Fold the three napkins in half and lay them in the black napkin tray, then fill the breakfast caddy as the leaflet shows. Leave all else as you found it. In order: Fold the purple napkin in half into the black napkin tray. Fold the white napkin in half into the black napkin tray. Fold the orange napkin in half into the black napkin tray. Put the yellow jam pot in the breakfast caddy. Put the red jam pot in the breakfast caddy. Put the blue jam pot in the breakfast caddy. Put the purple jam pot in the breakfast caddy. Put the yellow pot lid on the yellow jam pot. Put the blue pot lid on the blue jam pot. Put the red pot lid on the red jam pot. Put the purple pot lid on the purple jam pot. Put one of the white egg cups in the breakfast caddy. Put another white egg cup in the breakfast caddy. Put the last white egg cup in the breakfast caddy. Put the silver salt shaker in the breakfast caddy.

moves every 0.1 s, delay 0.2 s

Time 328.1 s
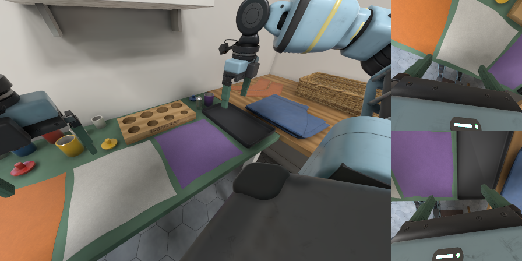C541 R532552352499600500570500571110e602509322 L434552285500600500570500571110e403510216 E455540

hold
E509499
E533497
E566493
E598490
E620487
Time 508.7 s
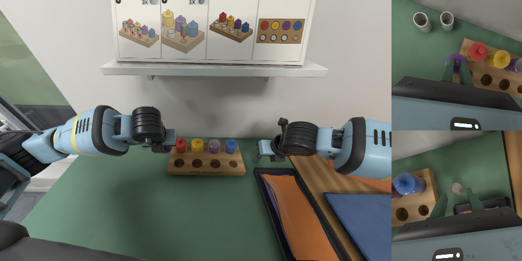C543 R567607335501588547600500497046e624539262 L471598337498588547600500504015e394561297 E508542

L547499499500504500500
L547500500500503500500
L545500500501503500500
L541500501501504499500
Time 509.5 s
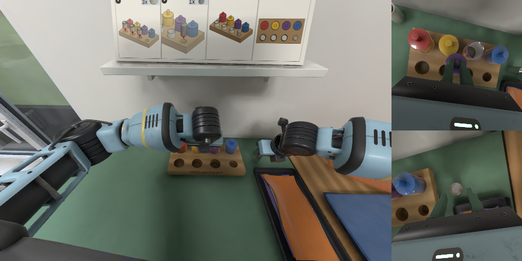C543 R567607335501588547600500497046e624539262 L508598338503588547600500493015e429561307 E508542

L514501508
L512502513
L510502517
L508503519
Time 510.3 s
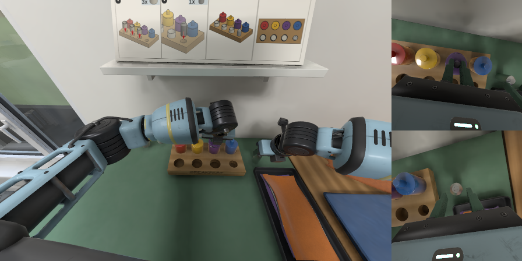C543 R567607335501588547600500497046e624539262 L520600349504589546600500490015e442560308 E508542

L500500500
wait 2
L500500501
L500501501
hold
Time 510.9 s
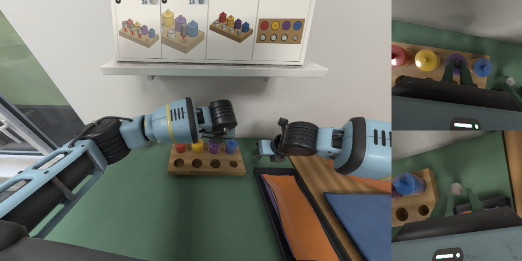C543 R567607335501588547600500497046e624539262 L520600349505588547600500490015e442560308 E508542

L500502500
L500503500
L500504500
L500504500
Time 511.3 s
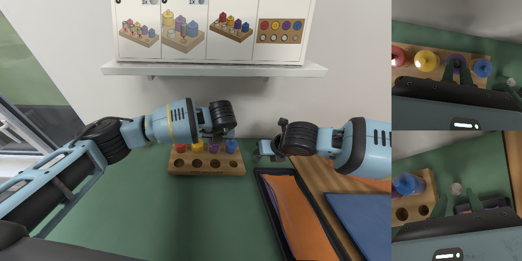C543 R567607335501588547600500497046e624539262 L520601349505588546600500490015e442560308 E508542

L500505500
L500506500
hold
hold
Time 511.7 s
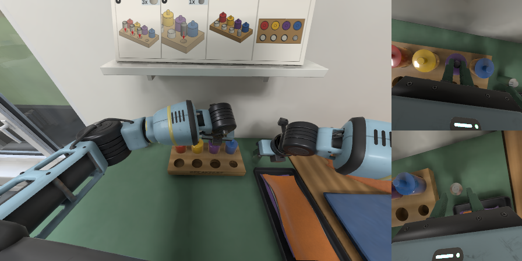C543 R567607335501588547600500497046e624539262 L520603349505588546600500490015e442561308 E508542

L500501500500500500515
L500500500
hold
hold
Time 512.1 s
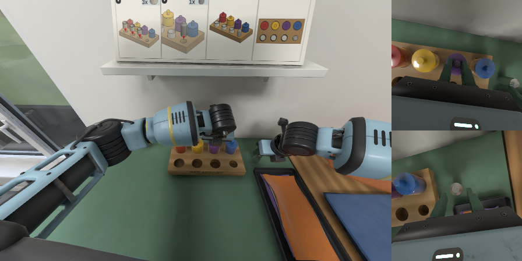C543 R567607335501588547600500497046e624539262 L520603349504588547600500490028e442561307 E508542

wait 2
L500491496
L499484492500500500504
L499484492
L498489494500500500503
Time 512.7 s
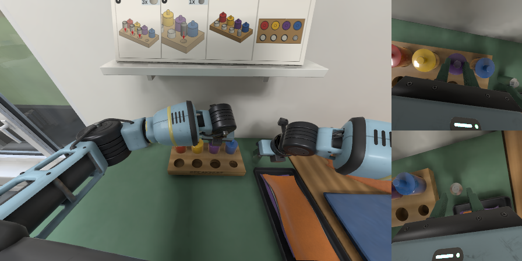C543 R567607335501588547600500497046e624539261 L520602349504588547600500490030e442560307 E508542

L494494496500499500500
L488498497500499500503
L479500498500499500500
L469500499500498500500
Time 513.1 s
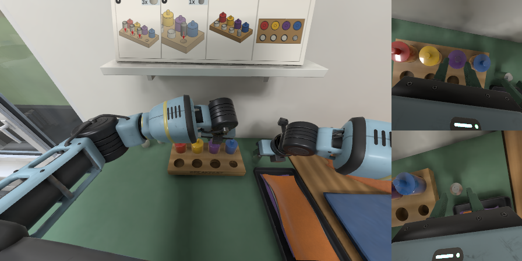C543 R567607335501588547600500497046e624539262 L518597346504588547600500491036e440558308 E508542

L462500500e465505498
L457500500500498500505
L453501500
L451500501499499500503
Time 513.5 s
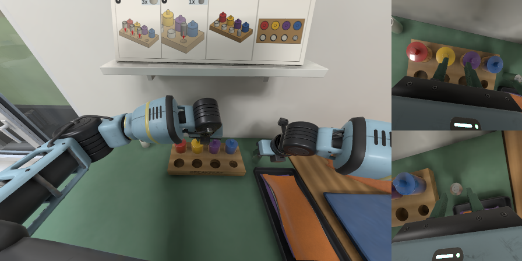C543 R567607335501588547600500497046e624539261 L506596345504588547600500493039e428559308 E508542

L452501501499498500500
L454500501
L459501500500499501500
L462501501500498501504
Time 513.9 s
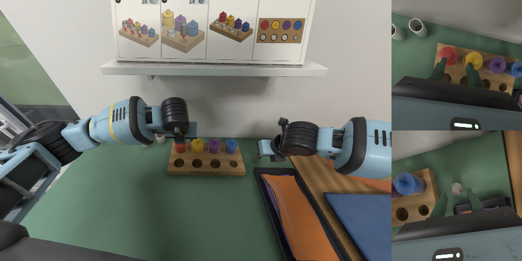C543 R567607335501588547600500497046e624539261 L484596345503588547600499495047e409559304 E508542

L466502506
L468504511
L471508517
L473511522
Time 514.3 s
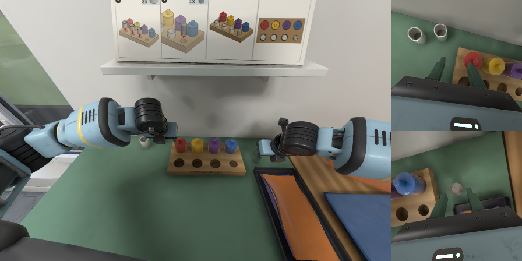C543 R567607335501588547600500497046e624539261 L467597346501588547600500497051e394559297 E508542

L479513523
L485514523500500500503
L492514521
L498515519
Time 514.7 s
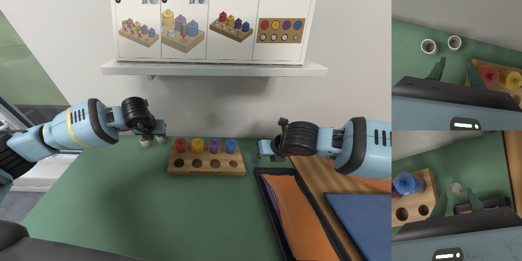C543 R567607335501588547600500497046e624539261 L456601355501588547600500497051e388559293 E508542

L500517518
L500516516
L500510510
hold
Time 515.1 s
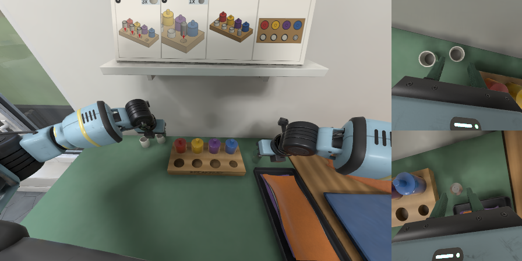C543 R567607335501588547600500497046e624539261 L454608364501588547600500497054e390562294 E508542

hold
hold
L500505503
L500510506
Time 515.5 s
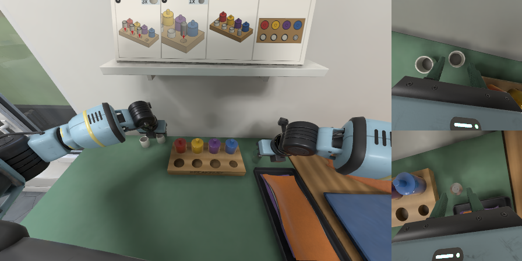C543 R567607335501588547600500497046e624539261 L454611367501588547600500497054e392563295 E508542

L500512506
L500511506
L500511506
L499510506
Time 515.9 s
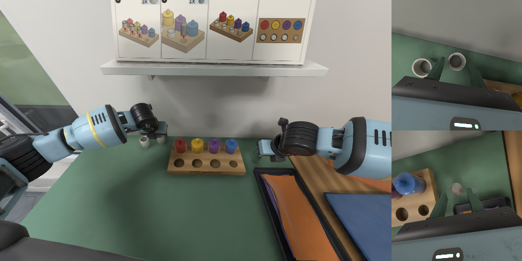C543 R567607335501588547600500497046e624539261 L454614369501588547600500497054e393564295 E508542

L499506503
L500502501
hold
hold
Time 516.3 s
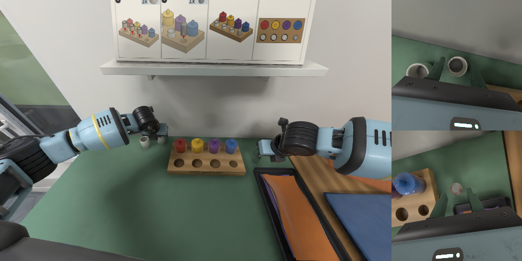C543 R567607335501588547600500497046e624539261 L453618371501588547600500497054e394566295 E508542

L500500500500500500495
hold
L500500500500500500495
hold
L500500500500500500495
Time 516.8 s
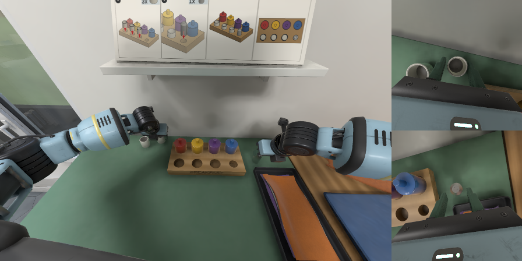C543 R567607335501588547600500497046e624539261 L454618371501588547600500497045e394566296 E508542

hold
L500500500500500500495
hold
L500500500500500500495
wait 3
L500495498
L500490495
L500488491
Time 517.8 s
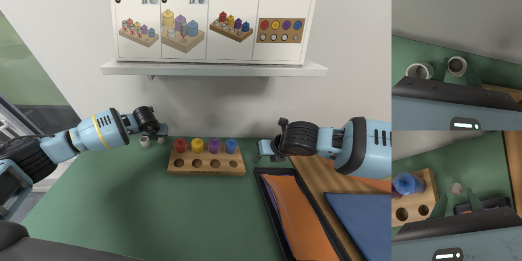C543 R567607335501588547600500497046e624539261 L454618371501588547600500497040e394566296 E508542

L500488487
L501485479
L503483471
L506485466
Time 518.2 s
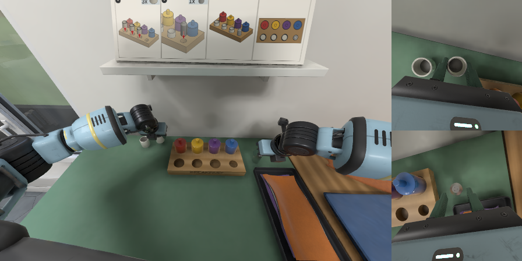C543 R567607335501588547600500497046e624539261 L454614367501588547600500497040e392564295 E508542

L508487463
L510491465
L512495468
L516498471
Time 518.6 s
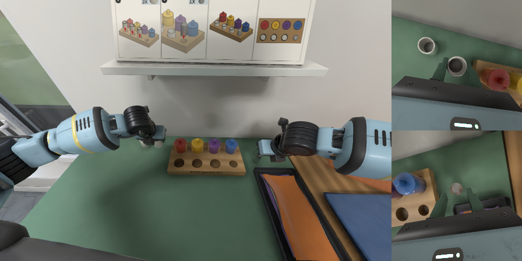C543 R567607335501588547600500497046e624539261 L456607353501588547600500497040e387562292 E508542

L519498473
L521498477
L523499481
L527500486
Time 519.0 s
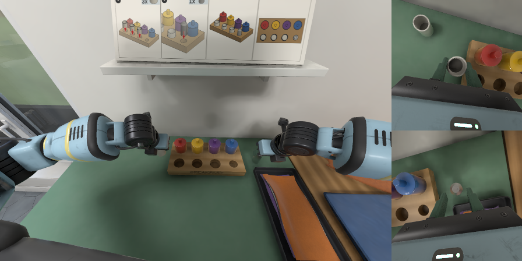C543 R567607335501588547600500497046e624539261 L462605339501588547600500497040e388563292 E508542

L530500490
L534500492
L537500493
L538500494
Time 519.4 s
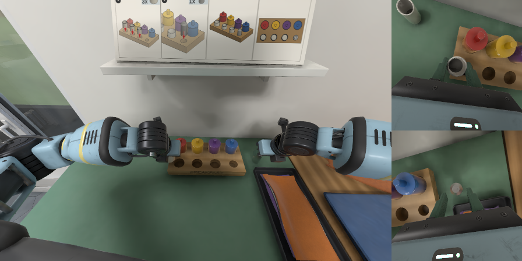C543 R567607335501588547600500497046e624539261 L474605333501588547600500497040e398565298 E508542

L537500496
L537500498
L536500499
L535501500
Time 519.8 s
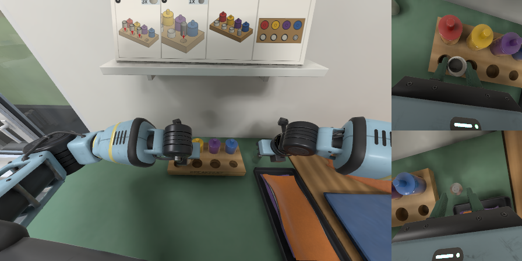C543 R567607335501588547600500497046e624539261 L490605330501588547600500497040e414567303 E508542

L533502500
L530502500
L526502500
L522502500
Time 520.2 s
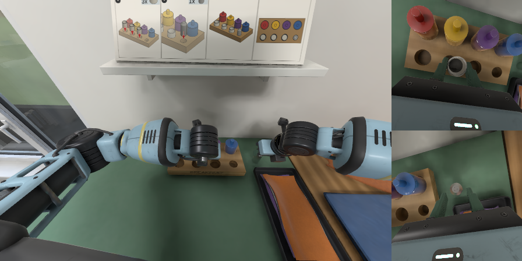C543 R567607335501588547600500497046e624539261 L506606330501588547600501498040e429567306 E508542

L518502500
L514503500
L511503499
L506502499
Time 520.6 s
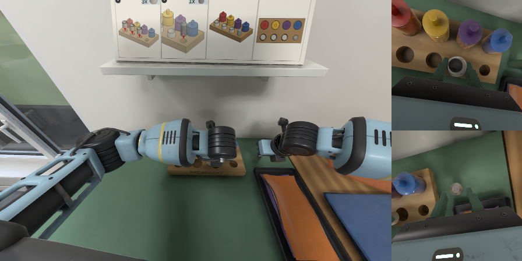C543 R567607335501588547600500497046e624539261 L516607330501588547600500497040e439567306 E508542

hold
L500500500
hold
hold
hold
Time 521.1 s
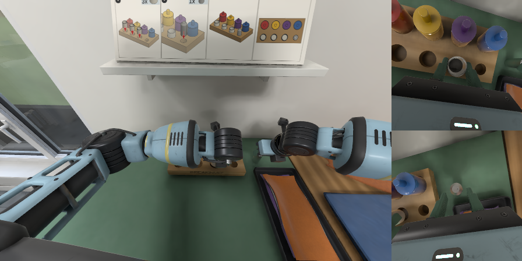C543 R567607335501588547600500497046e624539261 L519608330501588547600500497040e442567306 E508542

L500500501
L500501501
L500502500
L500502500
L500502500
L500504500
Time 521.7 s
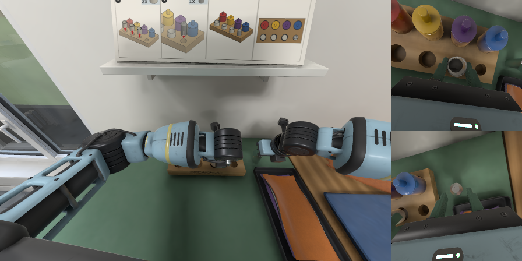C543 R567607335501588547600500497046e624539261 L519608330501588547600500497040e442567306 E508542

L500505500
L500505500
L500505500
L500506500
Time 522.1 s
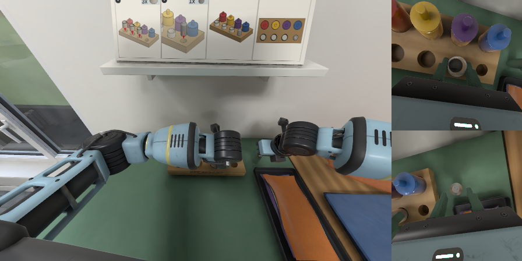C543 R567607335501588547600500497046e624539261 L519610330501588547600500497040e442568306 E508542

L500507500
L500508500
L500507500e499507497
L500504500
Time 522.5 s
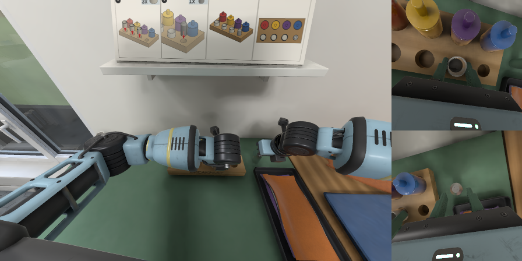C543 R567607335501588547600500497046e624539261 L519613330501588547600500497040e442569305 E508542

hold
L500501499
hold
L500501500500500500513
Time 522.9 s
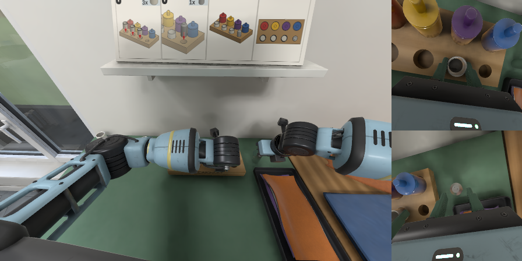C543 R567607335501588547600500497046e624539262 L519615330501588547600500497040e442571305 E508542

hold
L500500501
hold
hold
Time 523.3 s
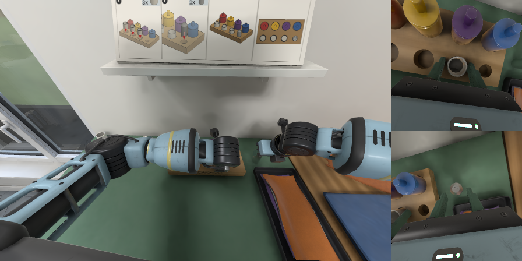C543 R567607335501588547600500497046e624539262 L519615330501588547600500497053e442571305 E508542

hold
L500500500
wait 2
L500489494
L500479488e500485505
L500478489e500479506
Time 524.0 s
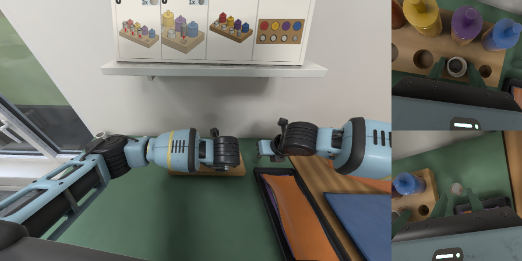C543 R567607335501588547600500497046e624539262 L519615330501588547600500497053e442571305 E508542

L498484492e499484504
L493491496
L486497500
L474498502
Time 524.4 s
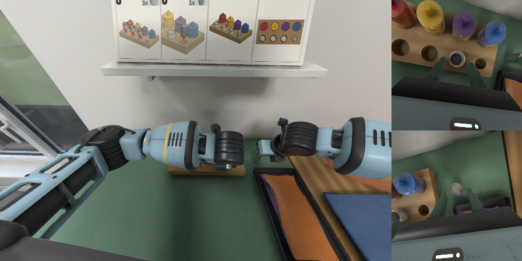C543 R567607335501588547600500497046e624539262 L519606326501588547600500497053e442565307 E508542

L465498503
L458499504
L454500504
L454500504
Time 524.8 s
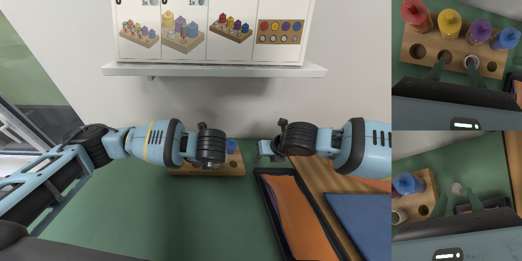C543 R567608335501588547600500497046e624539262 L506605327501588547600500497053e431564307 E508542

L456500505
L457500507
L459500509
L459501512
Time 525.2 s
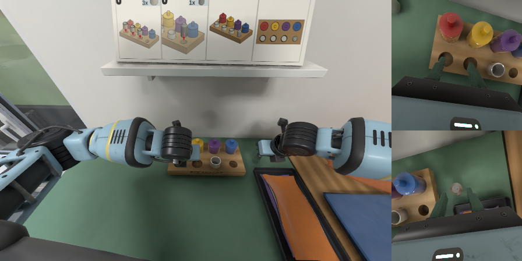C543 R567608335501588547600500497046e624539262 L486605329501588547600500497053e411563304 E508542

L459501515
L459502518e465499480
L460502519e469503479
L462502520
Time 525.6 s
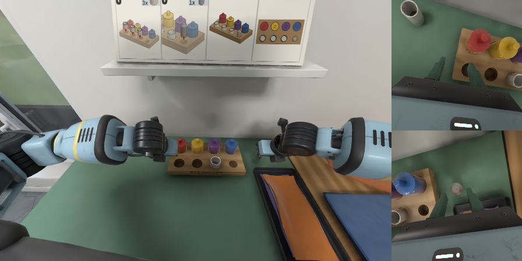C543 R567608335501588547600500497046e624539262 L468605335501588547600500497053e393560297 E508542

L465502521
L468503521
L470504522
L472506524
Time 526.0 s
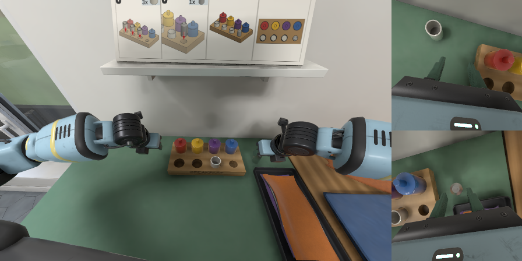C543 R567607335501588547600500497046e624539262 L452606344501588547600500497053e381560288 E508542

L474507525
L476508526
L479508526
L488505517
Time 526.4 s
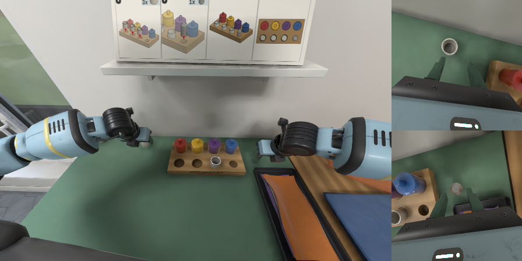C543 R567607335501588547600500497046e624539262 L440609354501588547600500497053e377559284 E508542

L497502505
L500500500
hold
L500501500
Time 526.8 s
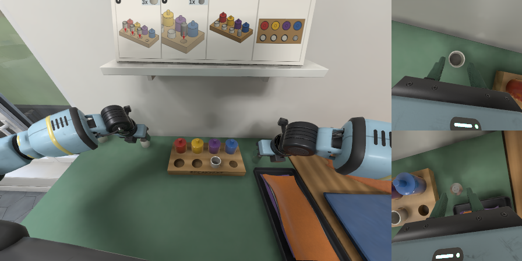C543 R567607335501588547600500497046e624539262 L435611360501588547600500497053e377560284 E508542

L500505502
L500510505
L500512506
L500512506
L500511507
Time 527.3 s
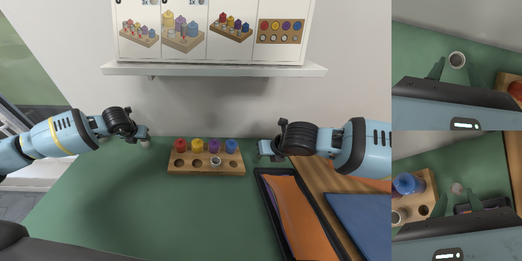C543 R567607335501588547600500497046e624539262 L435613361501588547600500497053e377561284 E508542

L500510506
L500506504
L500502501
hold
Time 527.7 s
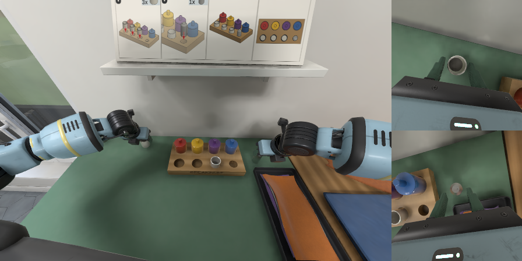C543 R567607335501588547600500497046e624539262 L435618364501588547600500497053e379563285 E508542

hold
L500500500500500500495
hold
L500500500500500500495
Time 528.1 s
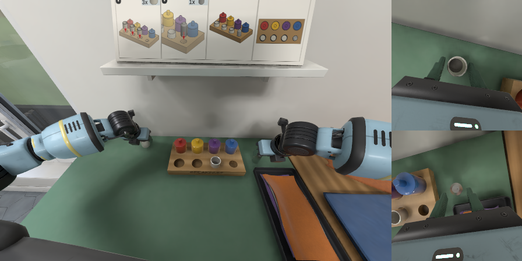C543 R567607335501588547600500497046e624539262 L435618364501588547600500497053e379563285 E508542

hold
L500500500500500500495
hold
L500500500500500500495
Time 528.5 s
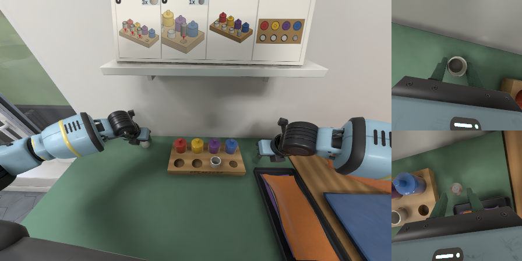C543 R567607335501588547600500497046e624539262 L435618364501588547600500497041e379563285 E508542

hold
L500500500500500500495
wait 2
L501496498
L502492495
L503489492
L505487489
L513485482
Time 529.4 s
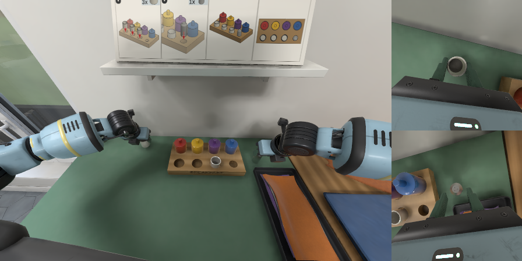C543 R567607335501588547600500497046e624539261 L436617363501588547600500497041e379562285 E508542

L522483476
L530484472
L534486470
L532491471e512498511
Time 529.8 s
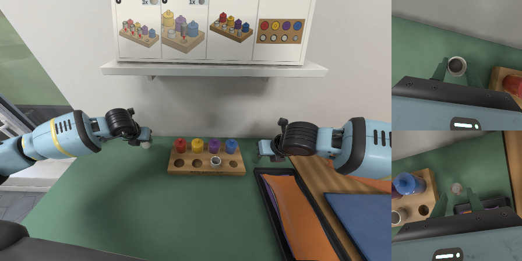C543 R567607335501588547600500497046e624539262 L441610355501588547600500497041e378561285 E508542

L529495474
L527497476
L527498478
L528498482
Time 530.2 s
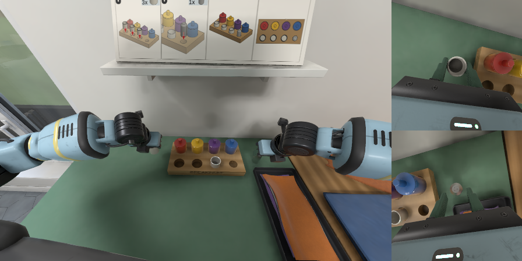C543 R567607335501588547600500497046e624539262 L455606343501588547600500497041e383560289 E508542

L530499486
L535500489
L539501492
L543501494
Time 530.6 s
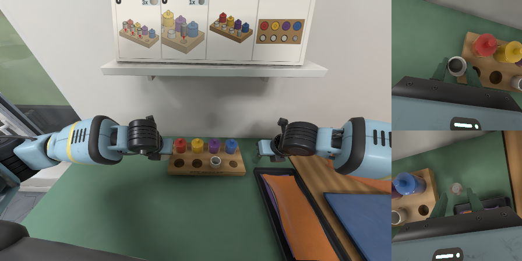C543 R567607335501588547600500497046e624539262 L468605335501588547600500497041e392563295 E508542

L544501495
L540502495
L534503497
L526503498
